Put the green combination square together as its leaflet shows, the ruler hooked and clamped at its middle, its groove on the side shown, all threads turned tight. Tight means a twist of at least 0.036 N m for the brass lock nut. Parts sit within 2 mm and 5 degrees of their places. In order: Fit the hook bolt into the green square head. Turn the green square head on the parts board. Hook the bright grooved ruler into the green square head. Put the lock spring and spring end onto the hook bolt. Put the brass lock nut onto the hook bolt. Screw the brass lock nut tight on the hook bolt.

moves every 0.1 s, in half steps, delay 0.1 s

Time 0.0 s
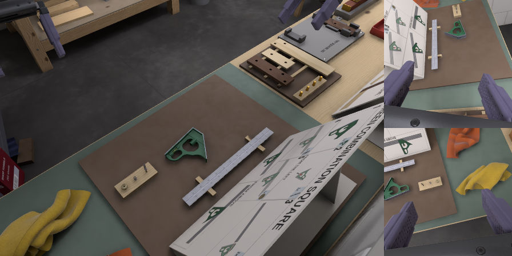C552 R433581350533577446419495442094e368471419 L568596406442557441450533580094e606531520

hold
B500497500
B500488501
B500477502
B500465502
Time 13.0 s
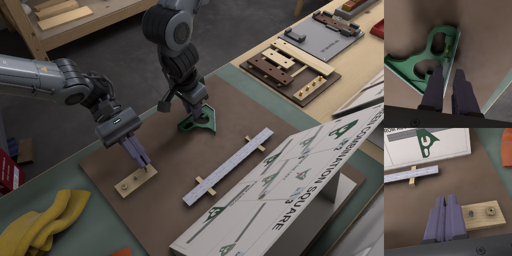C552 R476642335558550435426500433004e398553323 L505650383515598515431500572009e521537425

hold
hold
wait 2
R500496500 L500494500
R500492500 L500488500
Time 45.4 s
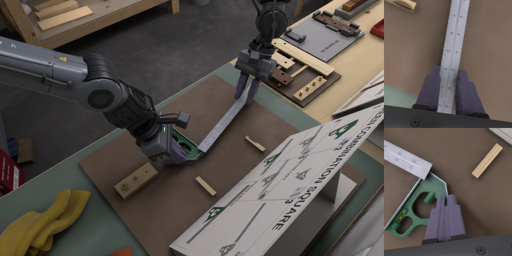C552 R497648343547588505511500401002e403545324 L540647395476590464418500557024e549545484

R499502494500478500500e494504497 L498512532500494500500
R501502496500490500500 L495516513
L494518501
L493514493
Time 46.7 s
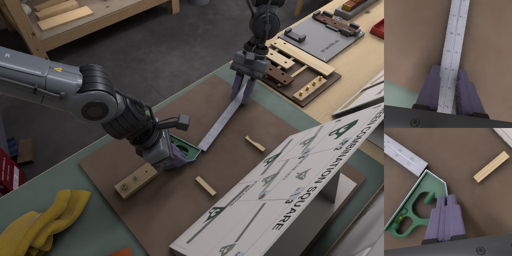C552 R496649342546588510521500402002e402545324 L537652396476589462416500554024e549548485

hold
L498500498
R502500500500498500500
L498498500500500500500
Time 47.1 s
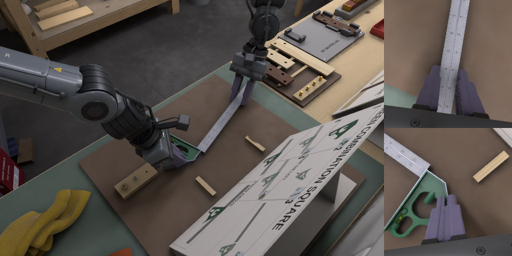C552 R496649342546588509521500402002e402545324 L537652395476589462416500554024e549548484

hold
L498500498500500500500
hold
L498500498502500498500
hold
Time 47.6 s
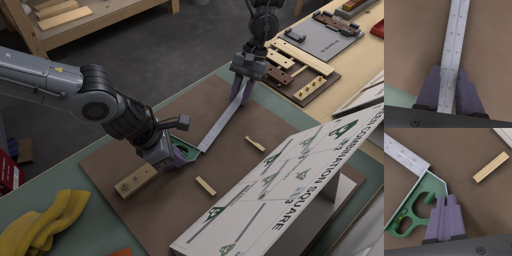C552 R496649342546588510521500402002e403545324 L537652395476590463416500554024e549548484

hold
hold
L498500498502500498500
hold
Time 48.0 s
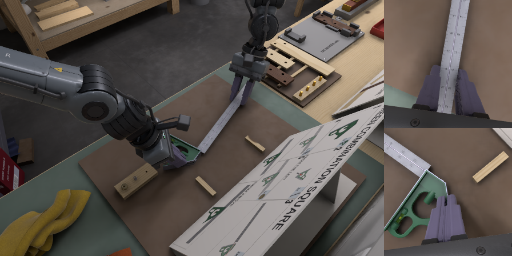C552 R496649342546588509521500402002e403545324 L537652395477591464416500554024e549547483

hold
hold
L500500500500500500500
L498500498498500502500
L499500496
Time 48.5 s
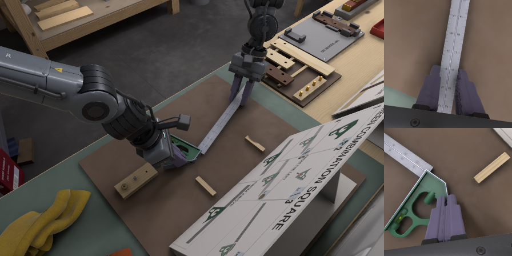C552 R496649342546588510521500402002e403545324 L536652395477590464416500554024e549547483

L499498496
L497498495
L497498495
L498498498
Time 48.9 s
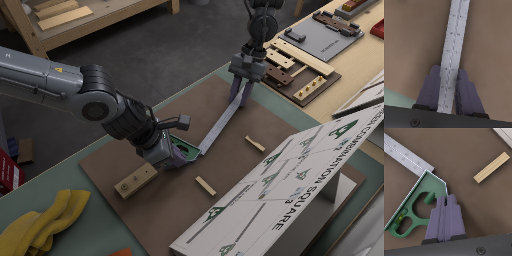C552 R496649342546588510521500402002e403545324 L536652394477590464416500554024e549548482

L500498500498500502500
hold
hold
L482498507498492502500
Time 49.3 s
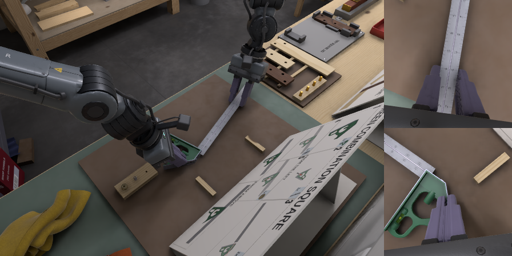C552 R496649342546588510521500402002e403545324 L536652394477590464416500554024e549548482

L466498516498482502500
L458500519498478502500
L461498513498482502500
L475498502498490502500
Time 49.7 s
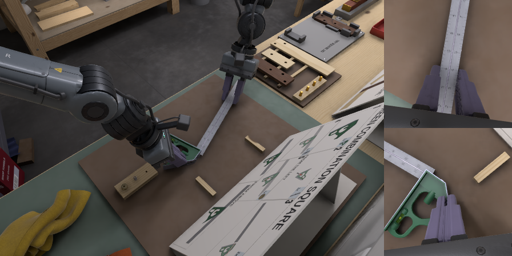C552 R496649342546588510521500402002e403545324 L529652397482590460410500543025e549549488

R500500500 L487498494
L494498491
L496498491
L497500493
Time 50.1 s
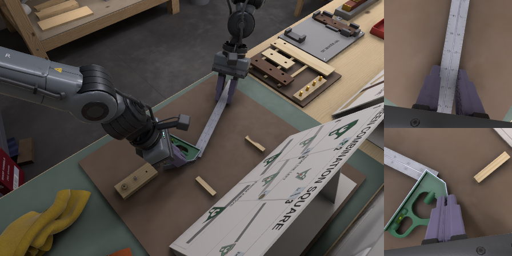C552 R496649342546588510521500402002e402545324 L526652396483590460408500540024e549549486

L497500493
L497498493
L497498493
L497498493
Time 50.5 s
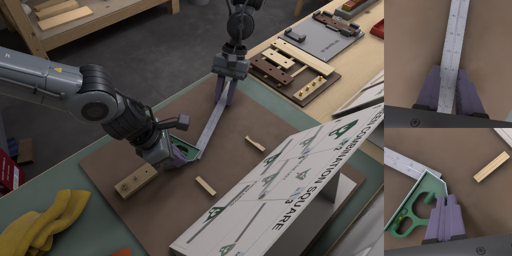C552 R496649342546588510521500402002e402545324 L526652395483590460408500540024e549550485

L497498493
L497498493
hold
hold
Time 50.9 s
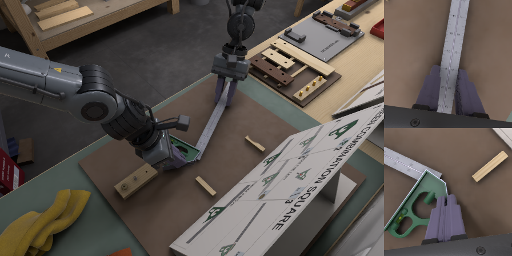C552 R496649341546588509521499402002e402545324 L526652394482590460408500540024e549550485

L500498502
L504498509
L506498511
L504500511
hold
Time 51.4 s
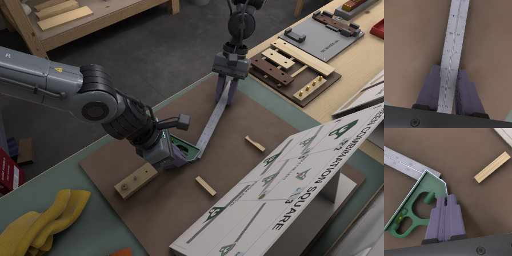C552 R496649342546588510521500402002e403545324 L526652396482590460408500540024e549550487

hold
L502498500500500500500
hold
hold
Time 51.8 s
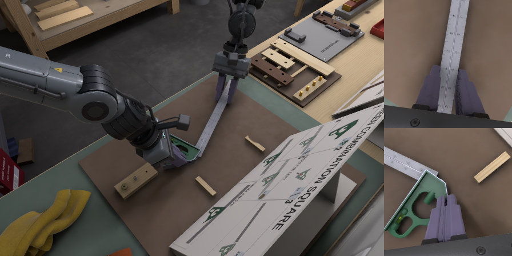C552 R496649342546588510521500402002e403545324 L527652397482590460408500540024e549550487

L487500506500492500500
L476500510500486500500e500498502
L479500504e500494498
L492498497e499498492
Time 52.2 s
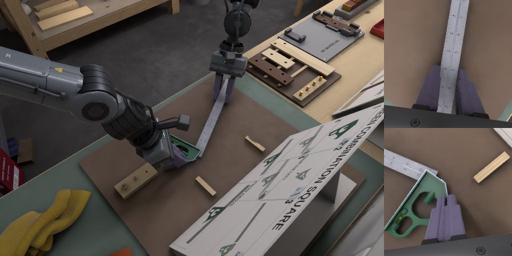C552 R496649342546588510521500402002e403545324 L524652398485590459406500535024e549549488

L498498491e499502492
L498500491
L497500493
L497500495
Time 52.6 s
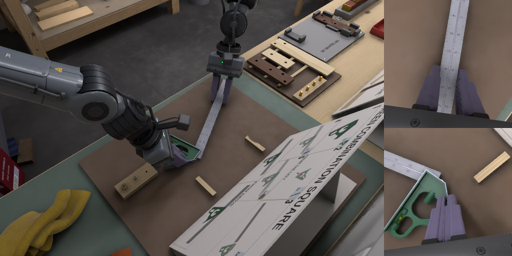C552 R496649342546588510521500402002e403545324 L523652396485590459406500534024e549549487

L497498495
L499498496
L499498496
hold
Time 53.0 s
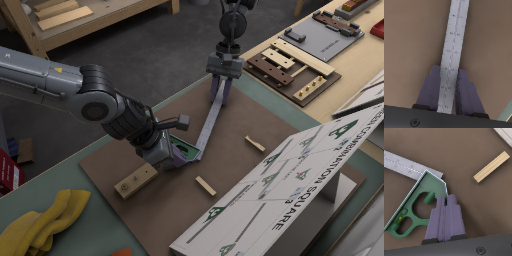C552 R496649342546588510521500402002e403545324 L523652395485590459406500534024e549549486

hold
L514500488500512500500
L529500477500522500500
L532498471500526500500
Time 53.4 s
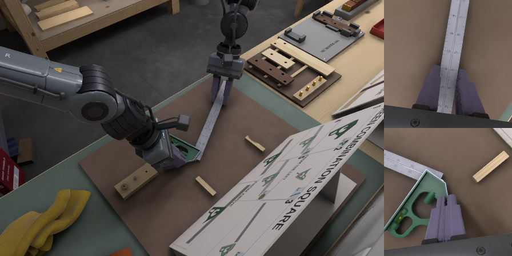C552 R496649342546588510521500402002e403545324 L525652394483590460408500539024e549549483

L527498475500522500500
L510500479500512500500
L495500481498504500500
L485500473
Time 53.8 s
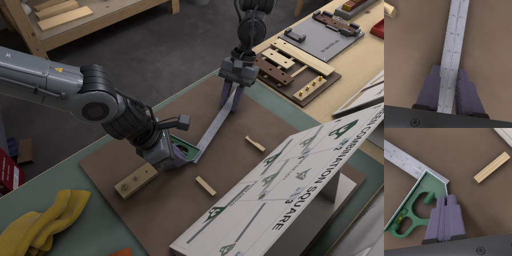C552 R496649342546588510521500402002e403545324 L529652389478590463414500551024e549549478

L479498461500502500500
L474498453
L471498450500502500500
L469500449
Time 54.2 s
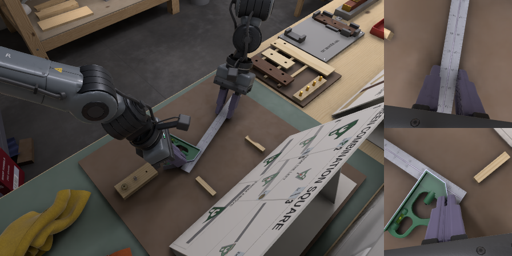C552 R496649342546588510521500402002e403545324 L525652381478590463414500552024e547550471

L471500450498502500500
L472500452498504500500
L472498454e484500454
L475498461e485498461
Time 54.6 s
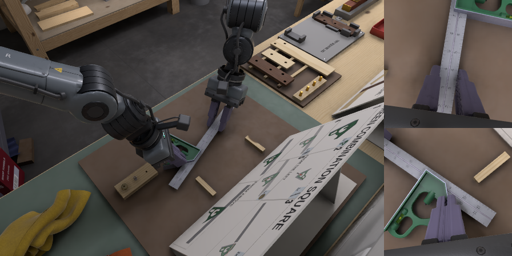C552 R496649342546588510521500402002e403545324 L518652369477590463415500553024e544551457

L480498468
L484498475
L488498479
L489500482
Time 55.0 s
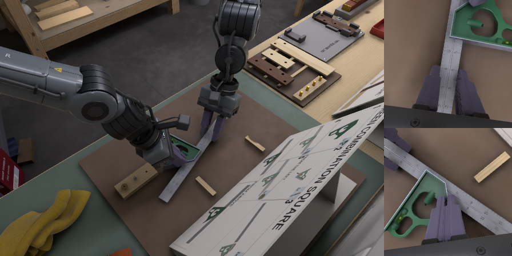C552 R496649342546588510521500402002e402546324 L513652362477590463415501553024e541551451

L489500484
L492498488
L495498493
hold
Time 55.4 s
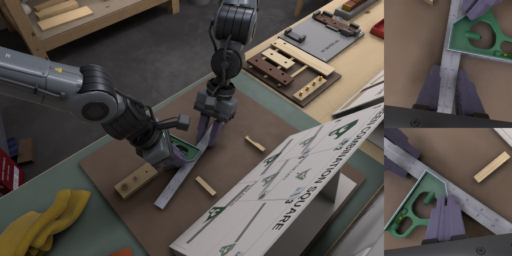C552 R496649342546588510521500402002e403546324 L512652359477590463415501553024e540552449

hold
hold
R500500500500500500515 L500498500500500502500
hold
hold
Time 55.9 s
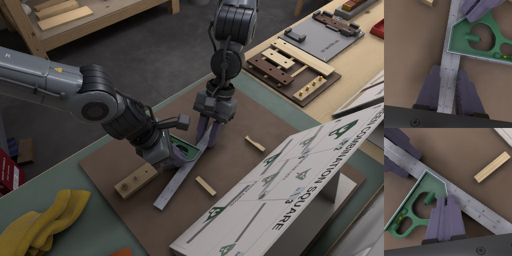C552 R496649342546588510521500402002e402546324 L511652359477590463415500553024e540552449

hold
hold
hold
hold
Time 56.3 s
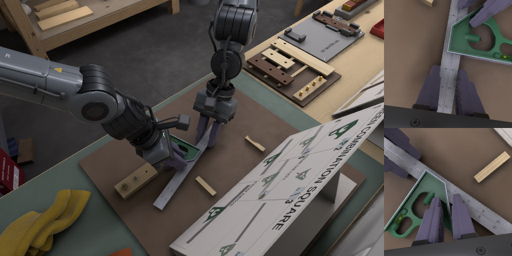C552 R496649342546588510521500402017e402546324 L511652359477590463415500553024e540552449

hold
R500496500
R498490500
R492482497500504502500
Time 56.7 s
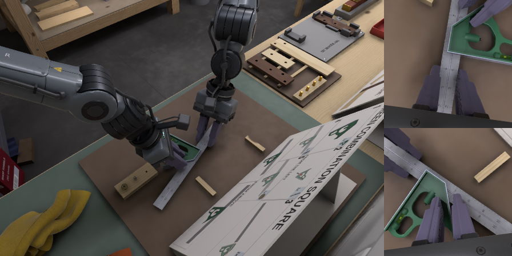C552 R496648342546588510521500402017e402545324 L511652359477590463415500553024e540552449

R485476493501508506500
R480474486502516513518
R475478479500528522500
R470486476502538531500
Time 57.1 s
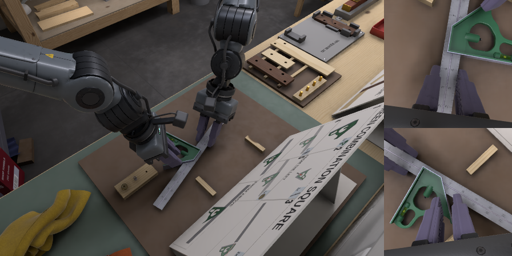C552 R492643340540591506512502401017e401542324 L511652359477590463415500553024e540552449

R467492471503546537500
R463496471505548542500
R462496473508550542500
R462494475513550541500
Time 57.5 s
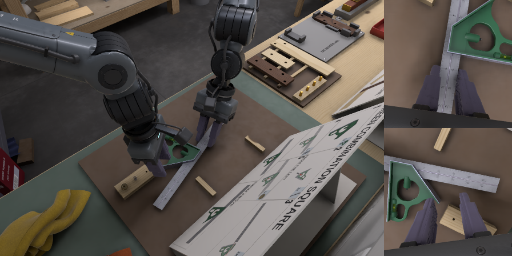C552 R484641333510599500472503404035e411538328 L511652359477590463415500553024e540552449

R464494477517550540500
R465494479520550536500
R467496482520548534500
R472500487519540530500e551518530
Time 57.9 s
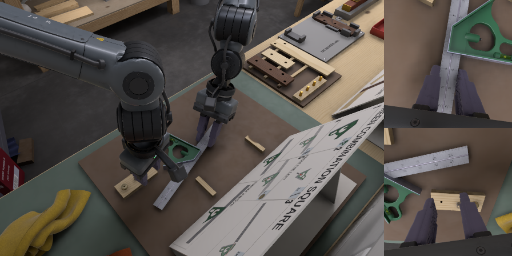C552 R477640328487598513441503419035e419540332 L511652359477590463415500553024e540552449

R479508492514530521500e542512528
R485510495508518514500e527512519
R490512500503508507500e511508508
R496510501
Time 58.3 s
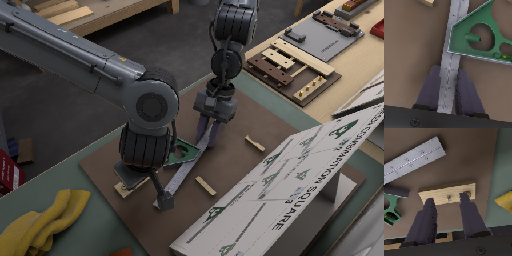C552 R473642327477594525426500433035e427544338 L511652359477590463415500553024e540552449

hold
hold
hold
R500504502500500500483
R500510502
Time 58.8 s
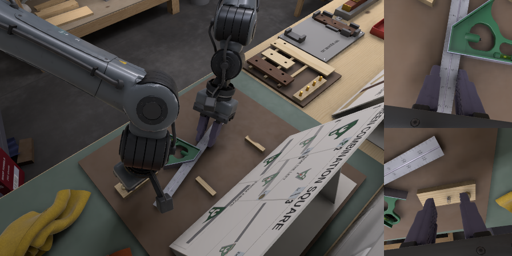C552 R472643327477594525426500433035e427544338 L511652359477590463415500553024e540552449

R497516504
R495520505
R495522505
R497518504
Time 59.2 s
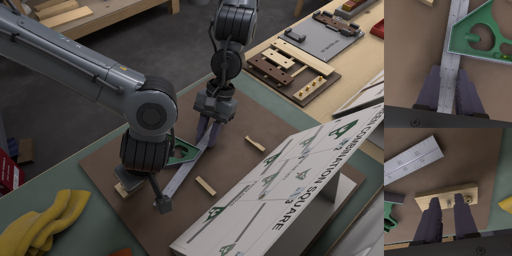C552 R471647328477594525426500433018e427547338 L511652359477590463415500553024e540552449

R498514502
R498512502
R498508502
R500504502
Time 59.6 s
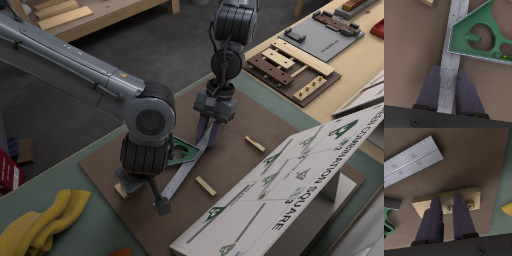C552 R471650328477594525426500433018e426548338 L511652359477590463415500553024e540552449

hold
hold
R500500500500500500482
hold
hold
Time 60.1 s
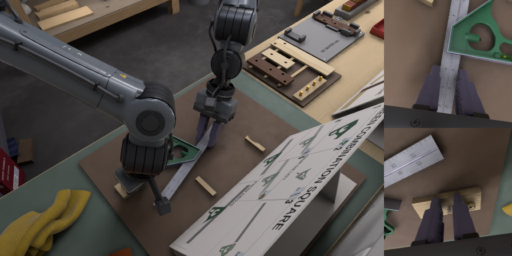C552 R471650329477594525426500433018e426548338 L511652359477590463415500553024e540552449

hold
hold
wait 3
R500496500
R502490500498500498500
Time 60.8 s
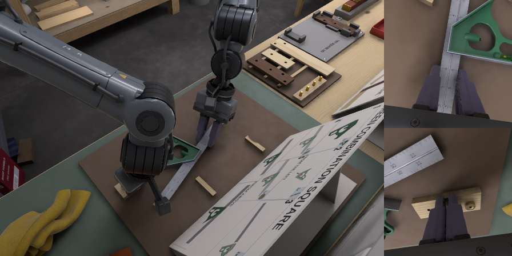C552 R471650329477594525426500433006e426548338 L511652359477590463415500553024e540552449

R505486505493498493500
R512486512488496486500
R522488522478492476500
R533490532468490464500
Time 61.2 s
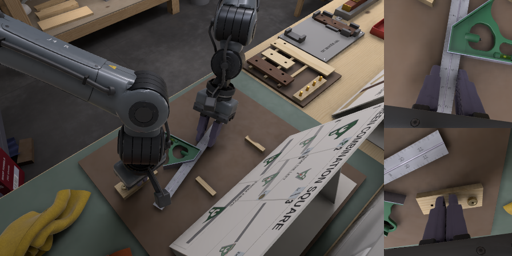C552 R472647330482596520427501432006e421545334 L511652359477590463415500553024e540552449

R539492540462488454500
R543492544460488452500
R544492547458486452500
R544490547458486450500
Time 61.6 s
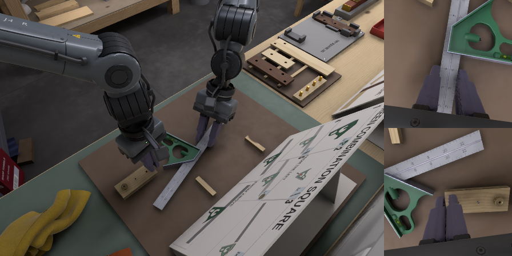C552 R480646338513599493434503425006e409541327 L511652359477590463415500553024e540552449

R542490546458486450500e508510501
R539492544460488454500e521518510
R534496535465490459500e525524509
R526502523472492466500
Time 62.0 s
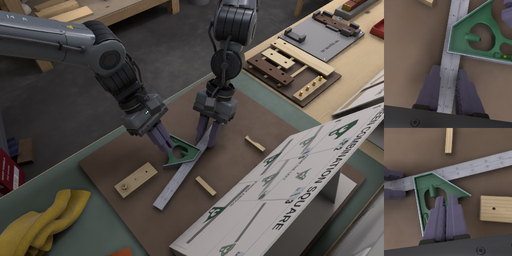C552 R490643350552578466444502417006e411544328 L511652359477590463415500553024e540552449

R517512509480496476500
R512518502487498483500
R507514495492500490500e511510506
R503508496497500495500e502508502
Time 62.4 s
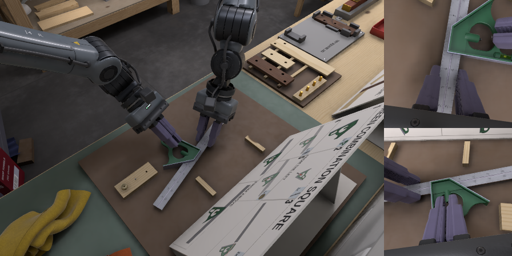C552 R494645352565564458446500416006e414547330 L511652359477590463415500553024e540552449

R501504496498500498500e498506502
Re498502498
hold
hold
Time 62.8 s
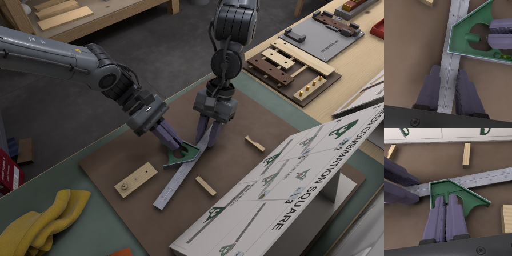C552 R494646352566561457446500416006e414549330 L511652359477590463415500553024e540552449

hold
hold
R500500500
hold
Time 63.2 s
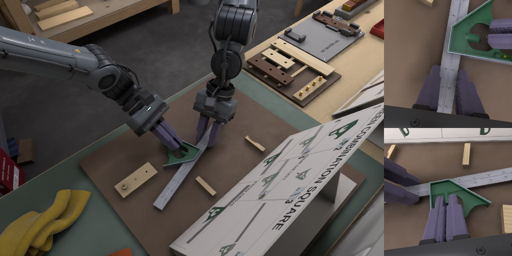C552 R494646351566561457446500416006e415548330 L511652359477590463415500553024e540552449

R502504500500498500500e500502500
R502508498500496500500e497502495
R502508498500496498500e492506497
R500508498499498496500e496508499
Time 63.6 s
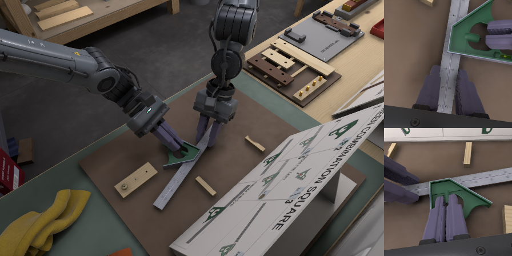C552 R494648351567561458448500415006e414549329 L511652359477590463415500553024e540552449

R500506500e498508500
R502502500497500495500e498508498
Re496510499
hold
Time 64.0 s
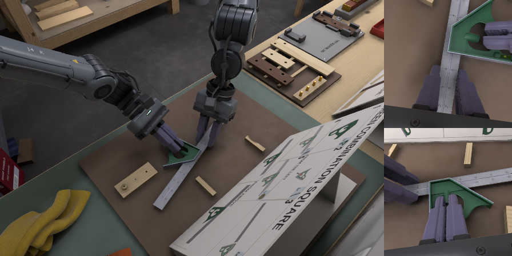C552 R495649351569558458448500415006e413552329 L511652359477590463415500553024e540552449

R502502500497500495500
R502502500494500491500e523492510
R504500501492500486500e528498515
R504500501491500484500e525506517
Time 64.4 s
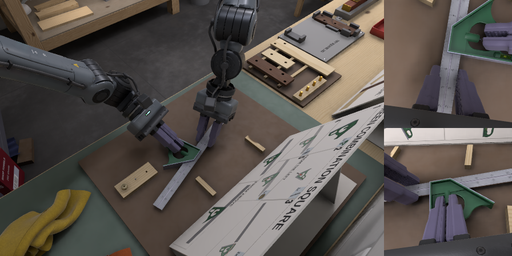C552 R495649351573552456448500415006e417551331 L511652359477590463415500553024e540552449

R506502503493498484500e505534507
R502500498492498486500e476566496
R499500494492500488500e470572497
R499500492492502490500e481564505
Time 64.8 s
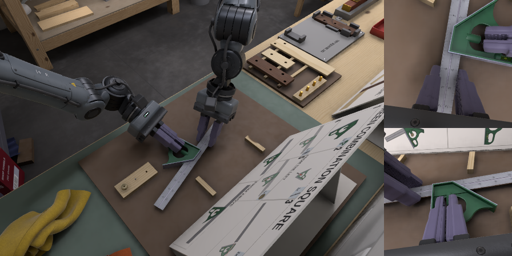C552 R495649351577544454448501414006e415559331 L512652358477590463415500553024e540552449

R503498494494502491500e496542509
R505500495495500493500
R507500495e503512505
R507500495498500498500e494514501
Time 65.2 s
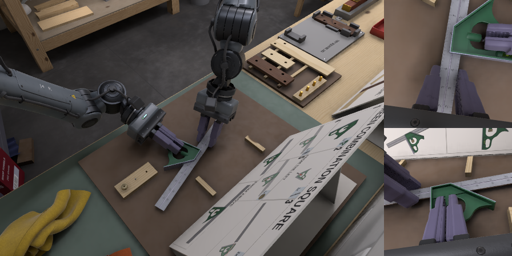C552 R496649351579537452448500415006e413568333 L512652358478590463415501552024e540552449

R507500495e490516500
R507500495e488514498
Re492508499
hold
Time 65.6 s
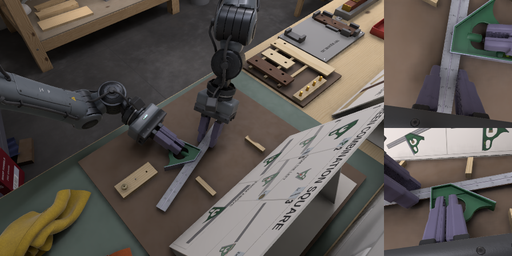C552 R496649351579537452448500415006e411571332 L512652358478590462414501552024e540552449

hold
hold
R500500500503500507500e470508488
R495500503508500514500e435518478
